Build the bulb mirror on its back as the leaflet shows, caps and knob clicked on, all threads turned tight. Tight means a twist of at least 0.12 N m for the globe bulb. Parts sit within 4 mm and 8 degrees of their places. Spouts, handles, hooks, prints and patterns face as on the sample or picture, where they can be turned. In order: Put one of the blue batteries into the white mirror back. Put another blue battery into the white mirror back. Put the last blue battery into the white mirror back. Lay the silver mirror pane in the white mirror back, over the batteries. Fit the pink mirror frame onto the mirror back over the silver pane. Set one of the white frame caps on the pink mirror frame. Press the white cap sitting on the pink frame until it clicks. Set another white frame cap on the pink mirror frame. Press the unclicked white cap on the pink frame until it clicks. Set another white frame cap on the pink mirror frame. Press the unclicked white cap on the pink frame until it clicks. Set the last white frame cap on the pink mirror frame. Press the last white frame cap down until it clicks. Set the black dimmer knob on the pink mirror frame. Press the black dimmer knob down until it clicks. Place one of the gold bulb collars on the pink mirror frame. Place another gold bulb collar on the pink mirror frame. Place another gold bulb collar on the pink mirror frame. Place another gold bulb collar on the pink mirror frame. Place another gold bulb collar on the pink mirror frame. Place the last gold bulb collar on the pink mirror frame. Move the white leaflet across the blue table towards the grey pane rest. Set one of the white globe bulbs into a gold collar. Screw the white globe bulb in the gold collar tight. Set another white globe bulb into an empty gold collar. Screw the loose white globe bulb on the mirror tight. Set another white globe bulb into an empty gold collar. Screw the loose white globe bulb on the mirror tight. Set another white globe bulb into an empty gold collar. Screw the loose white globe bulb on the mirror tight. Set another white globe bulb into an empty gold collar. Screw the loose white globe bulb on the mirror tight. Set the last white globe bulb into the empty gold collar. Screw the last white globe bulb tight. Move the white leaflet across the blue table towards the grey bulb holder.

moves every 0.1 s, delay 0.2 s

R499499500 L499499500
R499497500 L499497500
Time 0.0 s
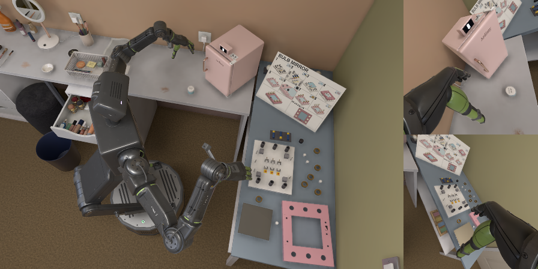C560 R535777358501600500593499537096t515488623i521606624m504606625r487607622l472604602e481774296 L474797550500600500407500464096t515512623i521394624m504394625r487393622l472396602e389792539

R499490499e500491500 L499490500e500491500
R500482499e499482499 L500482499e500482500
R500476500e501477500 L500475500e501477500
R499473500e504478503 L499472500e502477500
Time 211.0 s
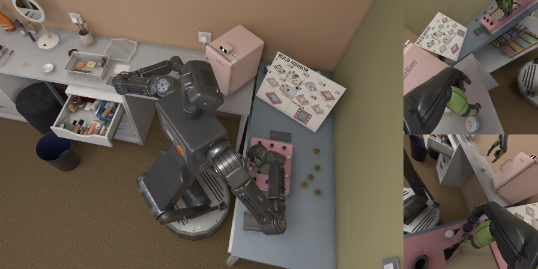C560 R571846410500600506445494583034t515522624i524571625m506571625r490541560l478540554e575795315 L494825506500600500401500510037t515488624i515418625m506456574r491459566l479461560e402783483

R506489496498500501500r500500502
R511492493498500501500r500500502l500500502
R513497492r500500502
R511502493l501500501
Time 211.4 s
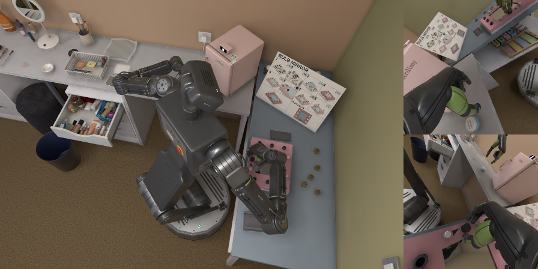C560 R572842409499600504445496583034t515522624i524571625m506571625r490540564l478539558e576793315 L494825507500600500401500510037t515488624i515418625m506456574r491459566l479461560e402783483

R507505495499500501500l501500501
R503505497
hold
hold
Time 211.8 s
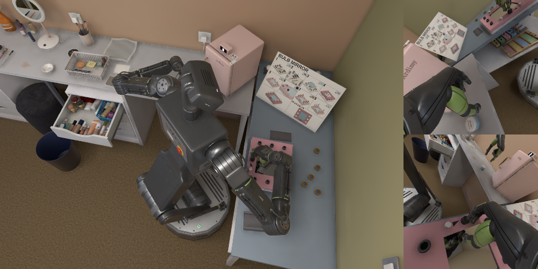C560 R576843406498600503445496584034t515522624i524571625m506571625r490540566l479539559e577791314 L494825506500600500401500510037t515488624i515418625m506456574r491459566l479461560e402783483

Ri500499500
hold
R500504498
R500506498i499499500
R501508497498499499500
R501511496
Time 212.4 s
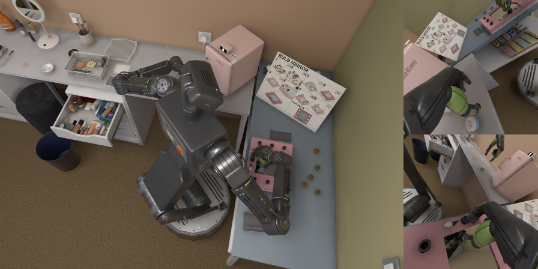C560 R576843406497600503445496584034t515522624i524571625m506571625r490541566l479539559e577791314 L494825506500600500401500510037t515488624i515418625m506456574r491459566l479461560e402783483

R502514495497500500500i500499501
R502516494
R503518494496500499500
hold
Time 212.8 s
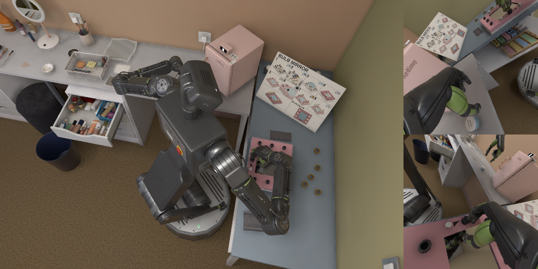C560 R576843406497600503445495583034t515522624i523571625m506571625r490541566l479539559e577792314 L494825507500600500401500510037t515488624i515418625m506456574r491459566l479461560e402783483

hold
hold
Ri500498502e495508502
Re488516503
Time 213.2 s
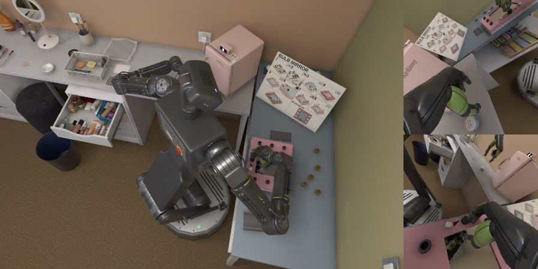C560 R576843406496600504445494583034t515522624i523571625m506571625r490541566l479539559e577792314 L494825506500600500401500510037t515488624i515418625m506456574r491459566l479461560e402783483

Re483523505
Re480526507
Re478527509
Re477526511
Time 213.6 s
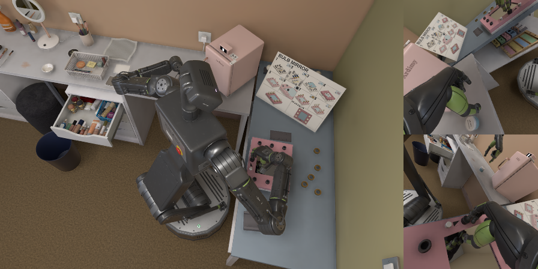C560 R576843406495600504445494583034t515522624i524571626m506571625r490541566l479539559e573796315 L494825506500600500401500510037t515488624i515418625m506456574r491459566l479461560e402783483

Re482519508
hold
hold
R501512496497500498500t500498500i500499500m500502500
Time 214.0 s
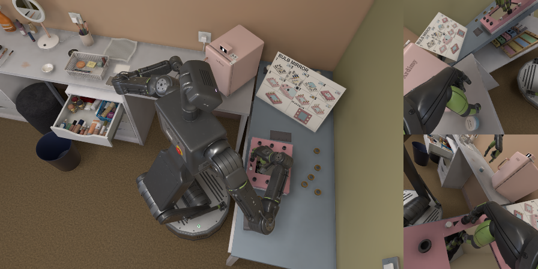C560 R576843406495600504445494583034t515522624i524571626m506571625r490541566l479539559e566805318 L494825506500600500401500510037t515488624i515418625m506456574r491459566l479461560e402783484

R501504498498500499500t500496500i500503500m500504500
R500490498499500499500m500504500
R500477495500500499500i500503500
R499478478
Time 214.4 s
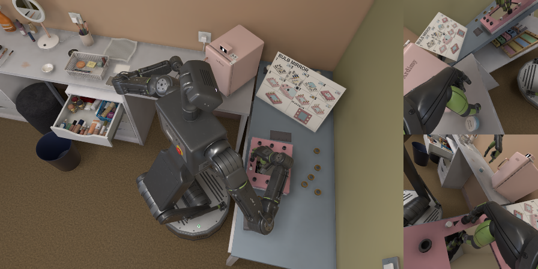C560 R576843406495600504445493583037t515521624i524572626m506573625r490541566l479539559e565806318 L494825507500600500401500510037t515488624i515418625m506456574r491459566l479461560e402783484

R498489459e488473463
R498499448499500499500e479467457
R499504445e474465458
R500506446e470468465
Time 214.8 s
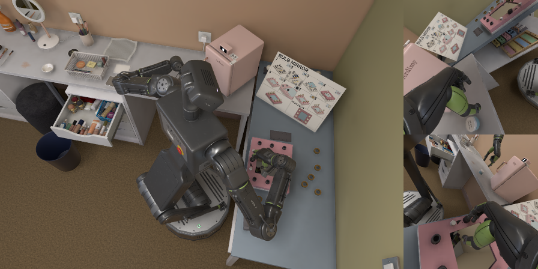C560 R576836397496600505445494583042t515519624i524575626m506575625r490541566l479539559e564798309 L494825507500600500401500511037t515488624i515418625m506456574r491459566l479461560e402783483

R500508447499500499500e465477473
R499509449e462487481
R498510453
R499516460
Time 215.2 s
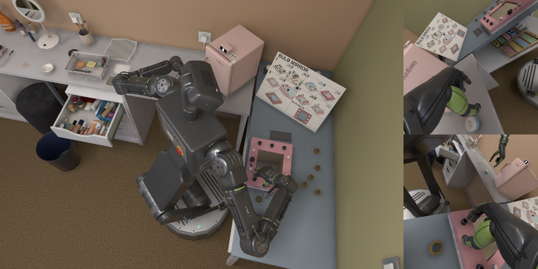C560 R576838373497600504445495583042t515519624i524575626m506575625r490541566l479539559e551785293 L494825506500600500401500510037t515488624i515418625m506456574r491459566l479461560e402783483

R499521470499500500500
R500520483
R500515493
R501508499
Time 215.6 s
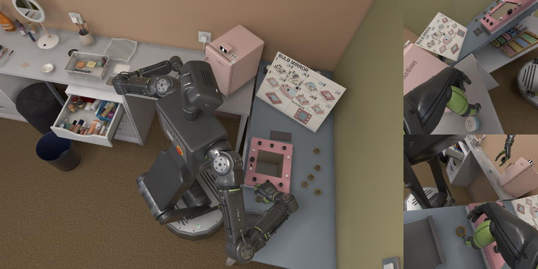C560 R576844356498600504445496583042t515519624i524575626m506575625r490541566l479539559e538784289 L494825506500600500401500510037t515488624i515418625m506456574r491459566l479461560e402783483

R501503500
hold
hold
hold
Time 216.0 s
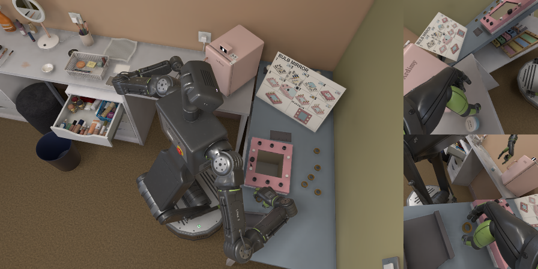C560 R576849354498600503445496583042t515519624i524575626m506575625r490541566l479539559e537785290 L494825506500600500401500510037t515488624i515418625m506456574r491459566l479461560e402783483

R502503507
R502507512
R502511512
R502515509
R501515504
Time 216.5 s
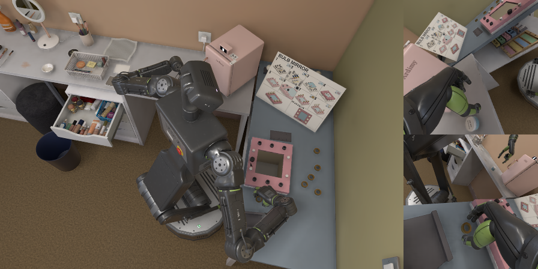C560 R577850356498600503445496583042t515519624i524575626m506575625r490541566l479539559e539786290 L494825506500600500401500510037t515488624i515418625m506456574r491459566l479461560e402783483

R500512501
R500506501
R501503500
R501503500500499500500
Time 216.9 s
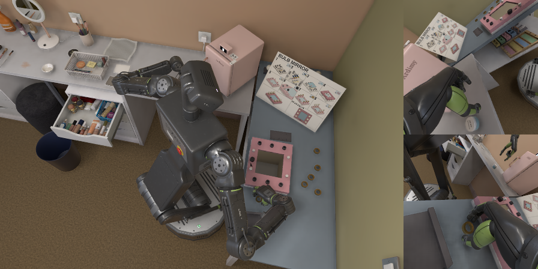C560 R577856358498600503445496583042t515519624i524575626m506575625r490541566l479539559e541789292 L494825506500600500401500510037t515488624i515418625m506456574r491459566l479461560e402783483

Rt499500500
R501502500500500500500t499505500i500493499m500495500
hold
R500502500i500494500m500495500
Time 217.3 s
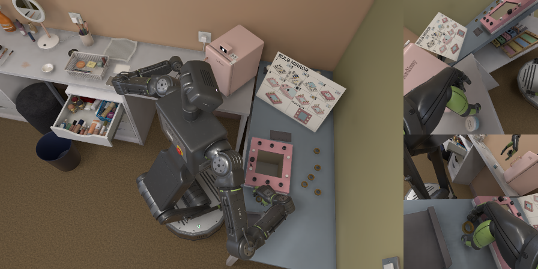C560 R577856358499600503444497583042t516519624i524575626m506575625r490541566l479539559e541789292 L494825506500600500401500510037t515488624i515418625m506456574r491459566l479461560e402783483

Rt499505500i500496500m500495500
Rt499505500i500497500m500495500
Rm500497500
Ri500498499
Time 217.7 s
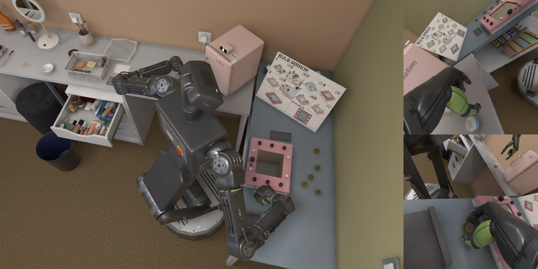C560 R577856358499600502444498583033t516520625i524568625m506569625r490541566l479539559e541789292 L494825506500600500401500510037t515488624i515418625m506456574r491459566l479461560e402783483

Rt499510498i500496499m500497498r500500498l500500499
Rt500515497i499494499m500494498r500500497l500500497
Rt500515497l501500497
Ri499494499r500500497
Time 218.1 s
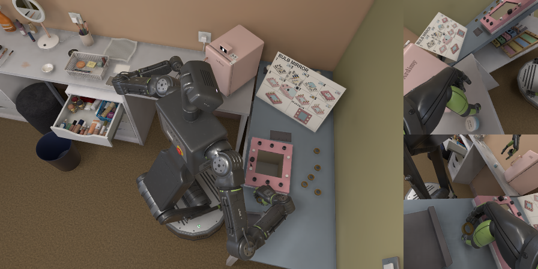C560 R577856358499600502444498583030t516521625i524565625m506566625r490541566l479539559e541789292 L494825506500600500401500510037t515488624i515418625m506456574r491459566l479461560e402783483

R500501501t500515497m500495498r500500497l501501498
R500498501l500500498
R500493501m499494498r500500497l500500498
R500486501t501513497i499493498l500500498
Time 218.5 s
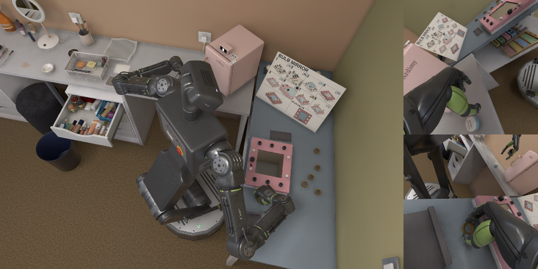C560 R577856358499600502444498583027t516522624i524564625m506565625r490540562l479539556e541789292 L494825506500600500401500510037t515488624i515418625m506456574r491459566l479461560e402783483

R501474502
R504464506m500494498r500501497l500501498
R513467521
R521477535e543495509
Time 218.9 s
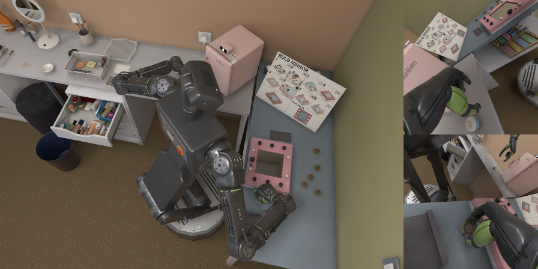C560 R577850359499600503444497583027t516523624i524564625m506565625r490540560l479540553e541787291 L494825506500600500401500510037t515488624i515418625m506456574r491459566l479461560e402783483

R525488541e551493514
R525494540r500501499l500501499e545499518
R524497539
R525497541
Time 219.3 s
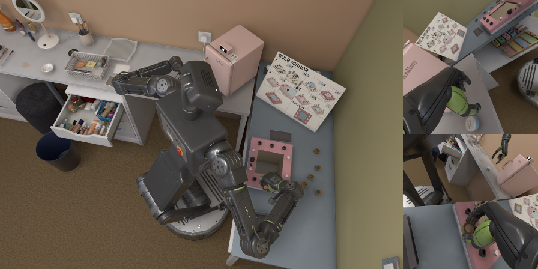C560 R584840371498600502444497583027t516523624i524564625m506565625r490541557l478541552e556783294 L494825506500600500401500510037t515488624i515418625m506456574r491459566l479461560e402783483

R526497544r499501499
R527496546
R528496548
R529496549
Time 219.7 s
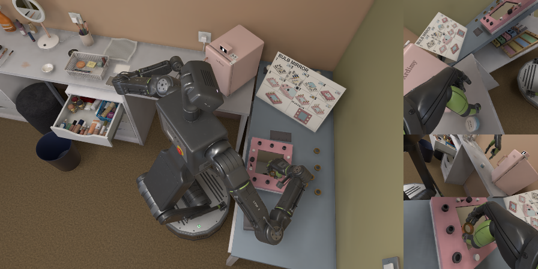C560 R594838389498600502445497583027t516523624i524564625m506565625r490542556l478542551e570792308 L494825506500600500401500511037t515488624i515418625m506456574r491459566l479461560e402783483

R529496548
R528495547
R525497543
R522500538
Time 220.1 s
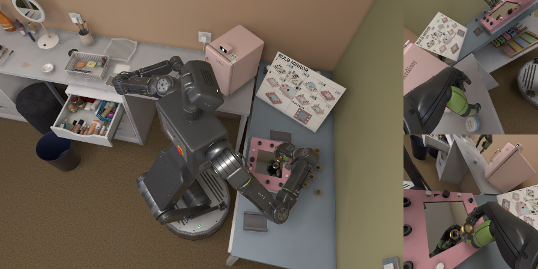C560 R605837407498600503445497583027t516523624i524564625m506565625r489543556l478542551e581800331 L494825506500600500401500510037t515488624i515418625m506456574r491459566l479461560e402783483

R517504528
R509509514
R502511502
R499506498
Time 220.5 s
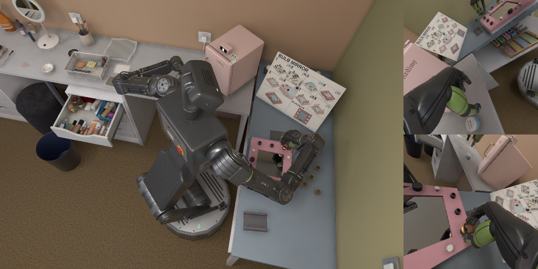C560 R616837427498600502445497583027t516523624i524564625m506565625r489543556l478542551e588800350 L494825507500600500401500510037t515488624i515418625m506456574r491459566l479461560e402783483

R499501498
hold
R500500499
hold
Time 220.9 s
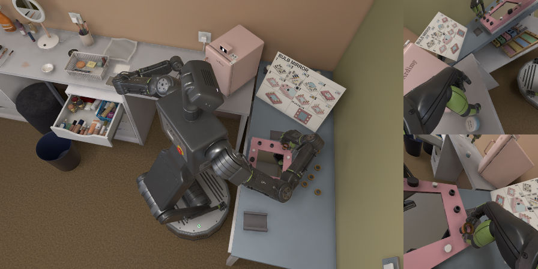C560 R616841428498600503445497583027t516523624i524564625m506565625r489543556l478542551e587801351 L494825507500600500401500510037t515488624i515418625m506456574r491459566l479461560e402783483

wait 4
R499499499
hold
hold
R499502498
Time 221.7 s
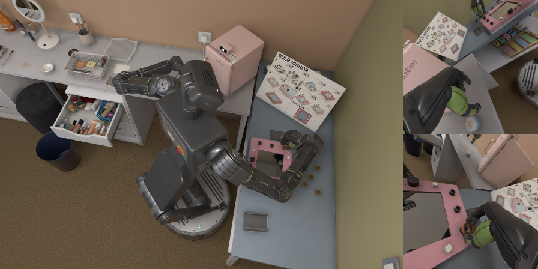C560 R616841428498600503445497583027t516523624i524564625m506565625r489543556l478542551e587801351 L494825507500600500401500510037t515488624i515418625m506456574r491459566l479461560e402783483

R497505498499500501500
R498507499
R499508500
R500508499
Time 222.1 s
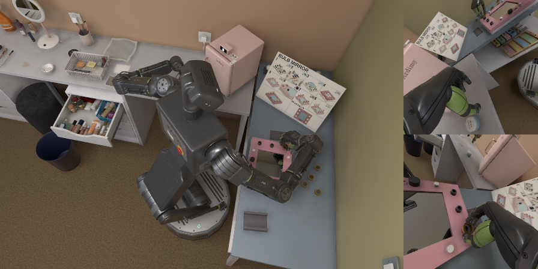C560 R615842427497600502445497583027t516523624i524564625m506565625r489543556l478542551e587802350 L494825507500600500401500510037t515488624i515418625m506456574r491459566l479461560e402783483

R499507499
hold
R499501499
hold
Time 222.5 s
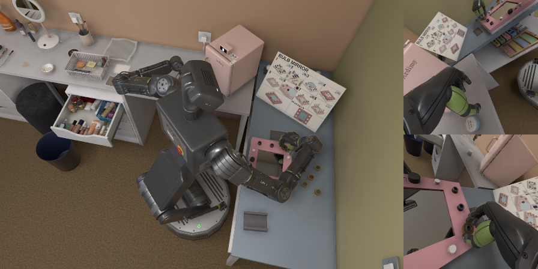C560 R615846427497600502445497583027t516523624i524564625m506565625r489543556l478542551e586802351 L494825507500600500401500510037t515488624i515418625m506456574r491459566l479461560e402783483

hold
Rt501510498i499494498m500496498
R500499499t500503500i500498500m500498500
Rt500499500i500501500m500501500
Rt500497500i500503500m500503500
Rt500496500i500505500m500505500
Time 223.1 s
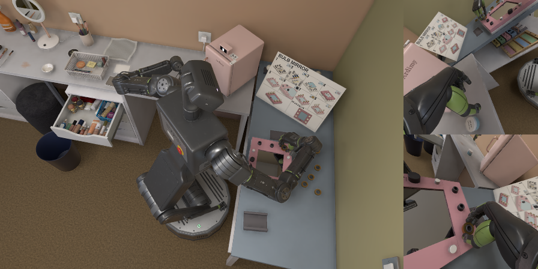C560 R615846427497600502445497583028t516522624i524564625m506565625r489543556l478542551e586803351 L494825507500600500401500510037t515488624i515418625m506456574r491459566l479461560e402783483

Rt500494500i500510500m500509500r500500503l500499504
Rt500498500i500508500r500499504l500499503
Rr500498507l501498506
Rt500502500r500499504l501499503
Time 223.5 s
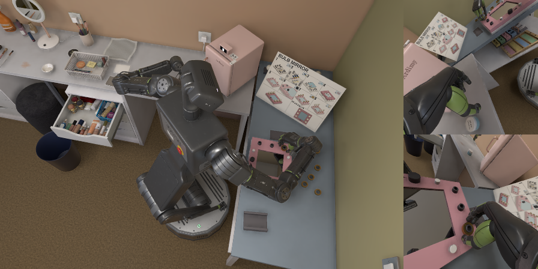C560 R615846427497600502445497583038t515518625i524570626m506571625r489542557l478541552e586803351 L494825507500600500401500510037t515488624i515418625m506456574r491459566l479461560e402783483

R500498499r500501503l500500503
R500497499r500500502l500500502
R500493500l501499502
R500488498l501500501
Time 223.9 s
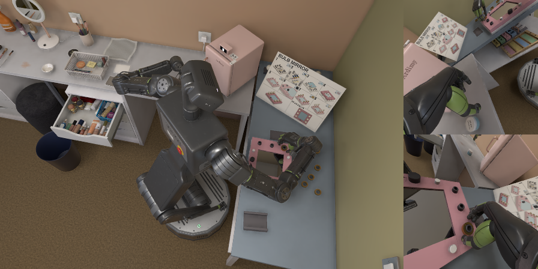C560 R615846427497600502445497583042t515518625i524575625m506576625r490541563l478540557e586803351 L494825507500600500401500510037t515488624i515418625m506456574r491459566l479461560e402783483

R503483490500503500500r500500501l501500501
R507481480500505500500r500500501
R512490466500507500500
R516500456500508500500r500499501
